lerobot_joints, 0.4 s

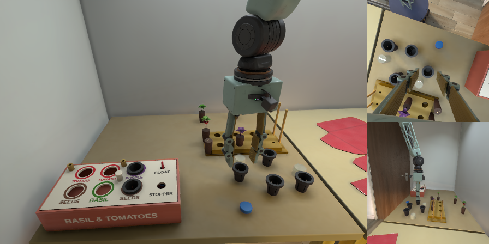R joints 56 47 112 0 21 24, 438 -594 94, 0 0 -100, 98 17 0, 64. Torso joints 221. Base. Camera 606 -109 487, 1 -88 -48, -100 1 -4
{"j1.pos": 55.6, "j2.pos": 47.5, "j3.pos": 111.5, "j4.pos": 0.4, "j5.pos": 21.0, "j6.pos": 24.1, "grip.pos": 36, "t1.pos": 221.2, "forward.pos": 0.0, "left.pos": 0.0, "turn_left.pos": 0.0}

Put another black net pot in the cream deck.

{"j1.pos": 55.4, "j2.pos": 47.6, "j3.pos": 111.5, "j4.pos": -0.6, "j5.pos": 21.0, "j6.pos": 25.2, "grip.pos": 36, "t1.pos": 221.3, "forward.pos": 0.0, "left.pos": 0.0, "turn_left.pos": 0.0}
